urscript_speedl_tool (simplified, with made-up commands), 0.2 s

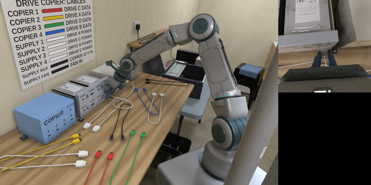R -125 508 926, -43 88 20, 44 1 90, 22. Base. Camera 548, 3 47 88, 100 -6 0

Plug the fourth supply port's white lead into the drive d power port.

speedl(in_tool([0.000, -0.003, -0.004, 0.01, 0.02, -0.01]), a=5)
rq_move(179)
set_base([0.000, 0.000, 0.00])
